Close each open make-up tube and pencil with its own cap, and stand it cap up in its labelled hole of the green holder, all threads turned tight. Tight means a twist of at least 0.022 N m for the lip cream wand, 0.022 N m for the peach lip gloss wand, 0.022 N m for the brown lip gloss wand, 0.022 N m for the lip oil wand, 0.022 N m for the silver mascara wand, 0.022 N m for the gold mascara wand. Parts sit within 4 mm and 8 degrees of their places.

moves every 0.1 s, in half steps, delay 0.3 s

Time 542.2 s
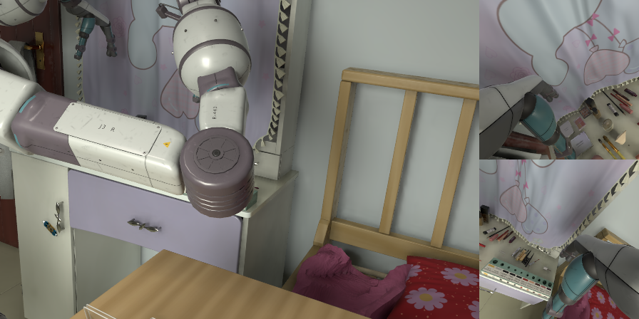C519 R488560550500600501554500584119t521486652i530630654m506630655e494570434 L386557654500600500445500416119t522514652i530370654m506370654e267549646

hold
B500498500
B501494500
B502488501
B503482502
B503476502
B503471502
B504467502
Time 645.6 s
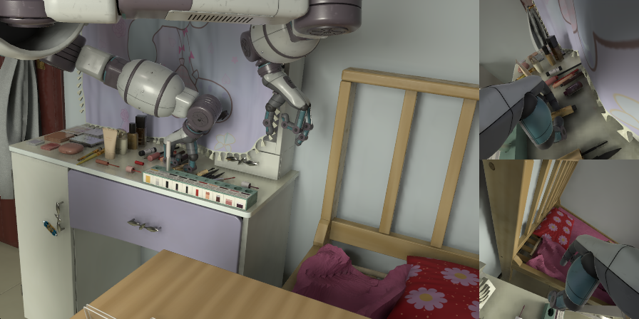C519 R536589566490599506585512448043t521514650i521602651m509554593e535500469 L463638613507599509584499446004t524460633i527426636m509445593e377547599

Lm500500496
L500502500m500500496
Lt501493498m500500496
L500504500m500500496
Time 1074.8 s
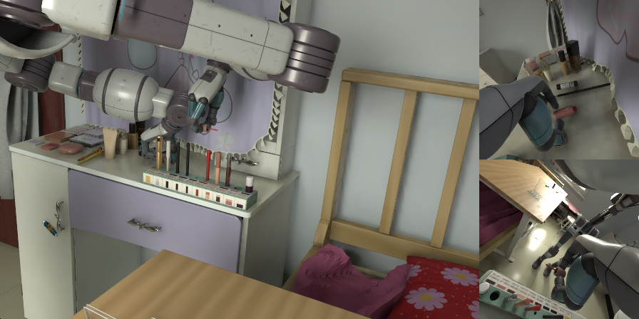C519 R480589559490599505451499413006t525539633i527575635m509555578e530527479 L445637623510597521592499462014t524466633i526417635m508446593e356563598

hold
L500500500
hold
hold
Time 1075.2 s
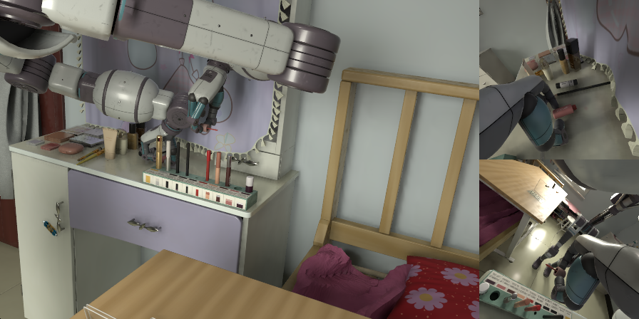C519 R480589559490599505451499413006t525539633i527575635m509555578e530527479 L445638624510597521592499462014t524466633i526417635m508446593e356563598

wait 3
Lt500499500i500501500
Lt499496500i500504500
Lt499495500
Lt500496500i501505500
Li500505500
hold
Lt500502500i500501500
L500502500t500499498i500502498m500500498
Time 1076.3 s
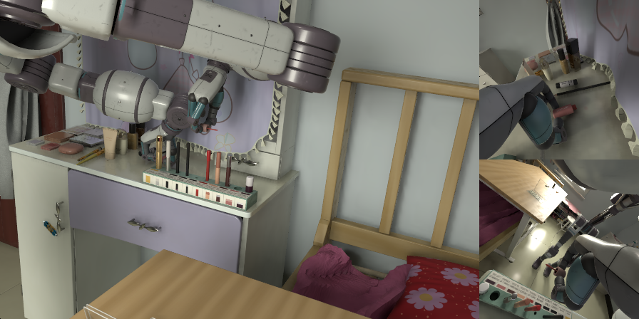C519 R480589559490599505451499413006t525539633i527575635m509555578e530527479 L445638624510597521592499462008t524462633i526421635m508446593e356563598

Lt501495497i501505497m500501496
L500504500t501493497i501506497
Lt501492498i501507498m500500496
L500502500i501507498m500500496
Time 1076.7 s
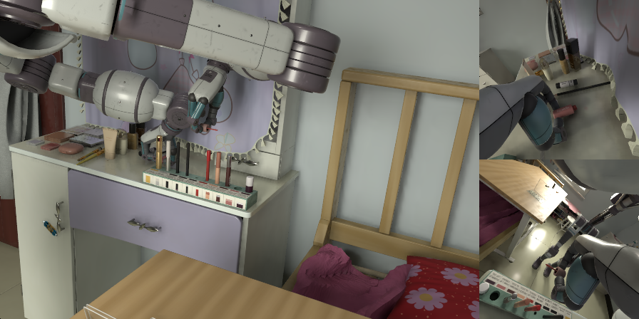C519 R480589559490599505451499413006t525539633i527575635m509555578e530527479 L445638624510597521592499462008t524463633i526424635m508446593e356563598

L500504500m500500496
Lm500500496
L500504500m500500496
hold
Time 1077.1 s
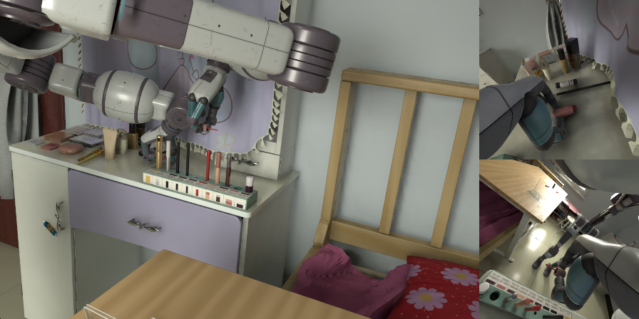C519 R480589559490599505451499413006t525539633i527575635m509555578e530527479 L445639624510597522593499462005t524461632i527425634m509446588e356564598

Li501507497m500500496
hold
hold
R501500502501504497500t501508497i502491496m500500501 L500494500t501492497i502509496m500498499
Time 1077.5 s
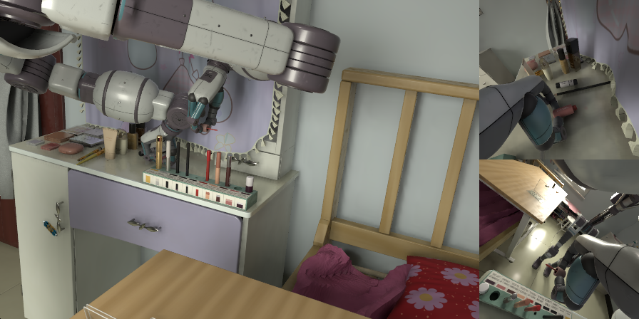C519 R480589559490599505451499413006t525539633i527575635m509555578e530527479 L445639624510597522592499462005t524461632i527425635m509446582e356564598

R500498504501510497500t501512495i502488494 L500484500498504501500t501489496i502512495
R500498509502520495500i502487494 L503468497495510498500t501488495
R500496511506530493500t501513495i502487494 L504456489490516498500t501487495i502513494
R500496511507536490500 L506456484485524496500m500500499
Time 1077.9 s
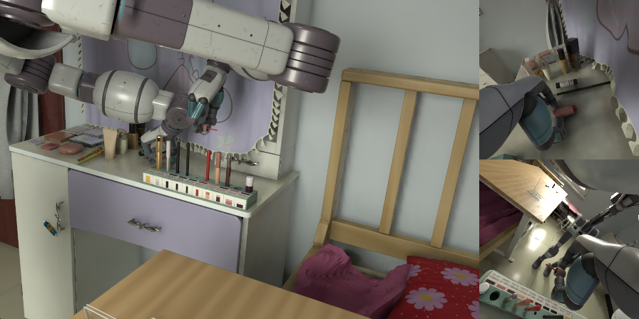C519 R480589559490599505450499413006t525539633i527575635m509555578e530527479 L445639623510597521592499462005t524461632i527425634m509446579e356564598

R501496513509540491500m500500499 L507464482482532493500t502487495e465472524
R500496515509540491500 L509472481480536489500
R500496515510540493500e509492470 L508474479480536489500
R500496515512540492500e510490469 L508474479482536488500
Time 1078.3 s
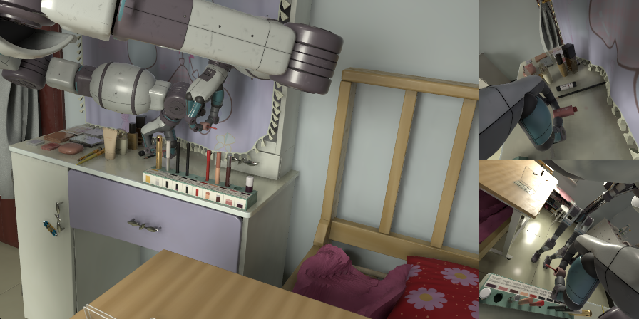C519 R480588561495600508437503422005t524539633i527574635m509555579e531527476 L445632622513598516589496455005t523461632i527426635m509444579e352560600

R502496514513540494500 L508474479481536487500
R501496513513540494500 L508476479482536484500
R502494514515540495500 L511474480481536482500
R502496514515540495500 L509474481483536481500e450484511
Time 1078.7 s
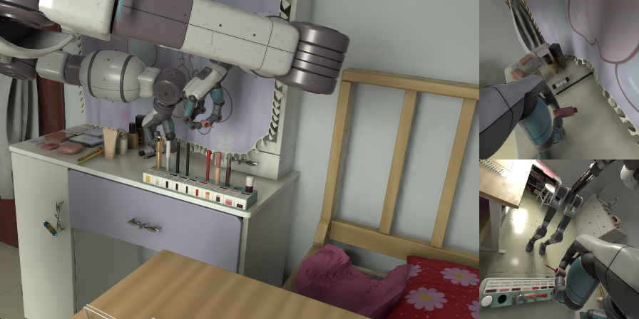C519 R480588564505599514419512443005t524539633i527574635m509555578e532526471 L447626617521598499575484436005t523461632i527426635m509444578e344556605

R502496514516538497500 L508476479485534480500e451486508
R501496513518538496500 L508476479484534479500e450490505
R501496513519538498500 L508478479483534477500e448496501
R501496513519538498500 L508478479485532476500e450498500
